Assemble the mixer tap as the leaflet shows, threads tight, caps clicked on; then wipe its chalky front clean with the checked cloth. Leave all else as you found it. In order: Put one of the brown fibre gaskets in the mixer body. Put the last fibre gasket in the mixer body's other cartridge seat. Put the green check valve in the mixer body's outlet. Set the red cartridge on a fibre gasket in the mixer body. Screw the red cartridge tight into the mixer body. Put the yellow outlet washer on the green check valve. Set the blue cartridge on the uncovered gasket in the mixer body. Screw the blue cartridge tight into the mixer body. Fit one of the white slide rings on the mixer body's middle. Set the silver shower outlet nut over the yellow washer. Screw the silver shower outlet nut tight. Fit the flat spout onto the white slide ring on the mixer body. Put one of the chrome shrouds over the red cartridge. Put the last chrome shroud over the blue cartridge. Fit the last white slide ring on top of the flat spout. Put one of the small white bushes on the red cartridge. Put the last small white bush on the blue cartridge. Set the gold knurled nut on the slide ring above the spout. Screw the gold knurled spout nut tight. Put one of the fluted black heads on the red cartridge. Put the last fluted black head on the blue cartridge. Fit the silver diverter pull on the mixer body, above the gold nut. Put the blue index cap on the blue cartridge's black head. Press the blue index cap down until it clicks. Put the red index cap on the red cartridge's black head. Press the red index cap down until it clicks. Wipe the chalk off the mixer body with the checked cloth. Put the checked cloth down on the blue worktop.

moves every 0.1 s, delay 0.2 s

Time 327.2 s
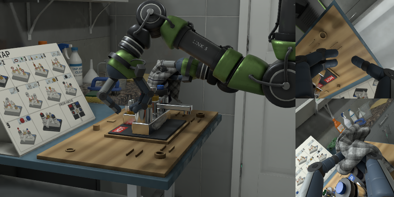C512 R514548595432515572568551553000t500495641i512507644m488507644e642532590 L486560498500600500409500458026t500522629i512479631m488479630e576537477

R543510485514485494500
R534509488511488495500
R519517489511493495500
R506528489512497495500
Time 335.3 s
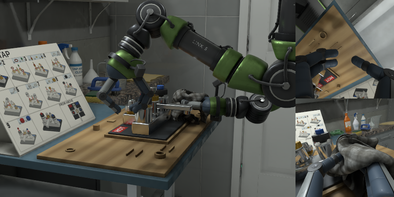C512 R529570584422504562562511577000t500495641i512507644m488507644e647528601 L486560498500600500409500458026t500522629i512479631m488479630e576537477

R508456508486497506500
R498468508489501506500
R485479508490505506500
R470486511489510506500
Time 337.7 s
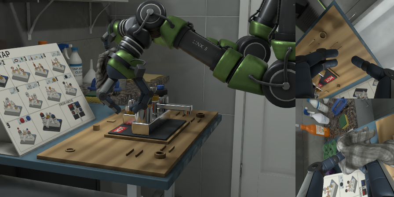C512 R462536625465568565570565470000t500495641i512507644m488507644e581531581 L486560498500600500409500458026t500522629i512479631m488479630e577537477

R477493525476500495500
R481494524476499495500
R485495522476498495500
R489497521476496495500
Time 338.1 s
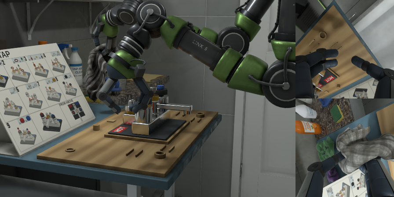C512 R453535633470584545572551453000t500495641i512507644m488507644e566523587 L486560498500600500409500458026t500522629i512479631m488479630e577537477

R492497518477495495500
R495497515480494496500
R497500512484495497500
R494512509490497499500
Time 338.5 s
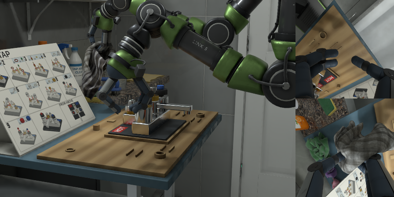C512 R449534639474594521577533445000t500495641i512507644m488507644e557516595 L486560498500600500409500458026t500522629i512479631m488479630e577537477

R489526507
R485540506498499500500
R484547506
R487549505
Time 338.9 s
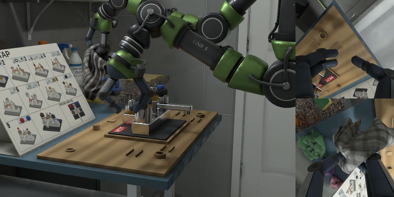C512 R447539642476597509579525445000t500495641i512507644m488507644e554512600 L486560498500600500409500458026t500522629i512479631m488479630e577537477

R491548503
R496547501
R499545500
R501544499
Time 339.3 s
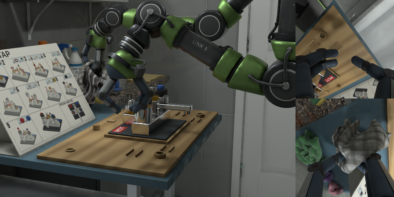C512 R442555643476597508580525445000t500495641i512507644m488507644e552510601 L486560498500600500409500458026t500522629i512479631m488479630e577537477

R501544499
R501543499
R501541499
R501535499
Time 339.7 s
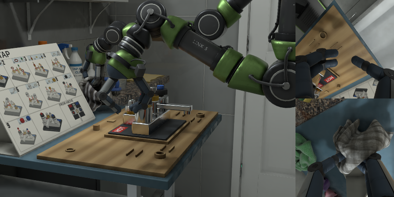C512 R442570643476597509580525445000t500495641i512507644m488507644e552510601 L486560498500600500409500458026t500522629i512479631m488479630e577537477

R502527499
R502516500
R502507500
hold
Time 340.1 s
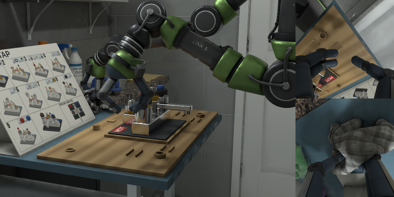C512 R442581643476597509580525445000t500495641i512507644m488507644e549507602 L486560498500600500409500458026t500522629i512479631m488479630e577537477

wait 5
R502498500
hold
R502498500
hold
hold
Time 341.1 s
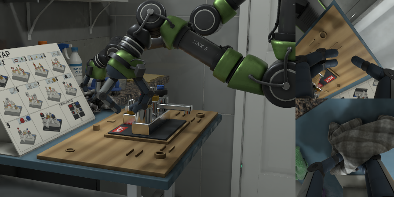C512 R442582643475597509580525445000t500495641i512507644m488507644e548506603 L486560498500600500409500458026t500522629i512479631m488479630e577537477

hold
R502499499500501500500t500511495i500492496m500490496
Rt500490502i500510501m500510501
R502499499499501500500t500468505i500527503m500527503
Rt500464504i500534502m500535502
R501498500t500470502i500528501m500528501
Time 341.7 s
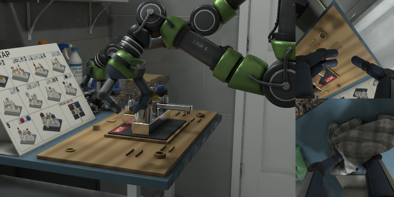C512 R442582643475597509579525444002t500491642i512511645m488510645e548506603 L486560498500600500409500458026t500522629i512479631m488479630e577537477

hold
hold
R501497500t500498500i500502500
R502491499
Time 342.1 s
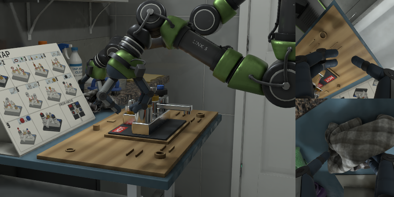C512 R442582643476597508579525444068t500457646i512542646m488541647e548506603 L486560498500600500409500458026t500522629i512479631m488479630e577537477

R502482499
R502472499
R502463500
R501457500
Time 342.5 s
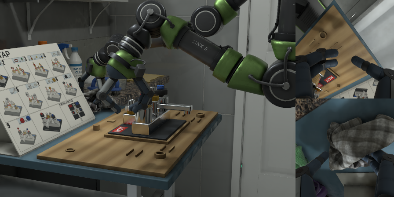C512 R442579643476597508579525444070t500456646i512543647m488543647e549507602 L486560498500600500409500458026t500522629i512479631m488479630e577537477

R502456500
R502457500501499500500
R501460500
R501467499
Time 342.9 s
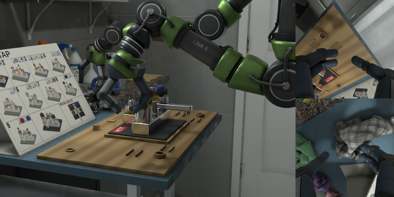C512 R442566643475597508579525444070t500456646i512543647m488543647e552510602 L486560498500600500409500458026t500522629i512479631m488479630e577537477

R501476499
R501485499
hold
hold
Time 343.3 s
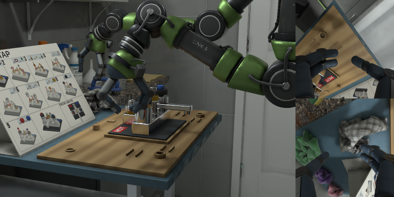C512 R442556643475596509579525445070t500456646i512543647m488543647e552510601 L486560498500600500409500458026t500522629i512479631m488479630e577537477

hold
hold
hold
hold
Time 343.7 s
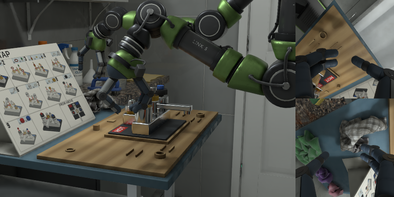C512 R442555643475597509580525445070t500456646i512543647m488543647e552510601 L486560498500600500409500458026t500522629i512479631m488479630e577537477

hold
hold
hold
hold
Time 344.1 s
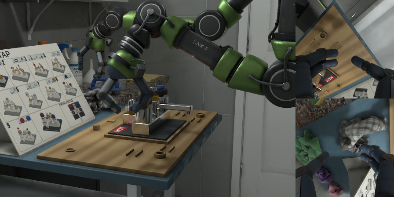C512 R442555643475597509579525445070t500456646i512543647m488543647e552510601 L486560498500600500409500458026t500522629i512479631m488479630e577537477

hold
hold
hold
hold
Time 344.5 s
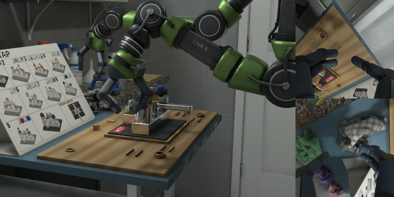C512 R442555643475597509579525445070t500456646i512543647m488543647e552510601 L486560498500600500409500458026t500522629i512479631m488479630e577537477

done
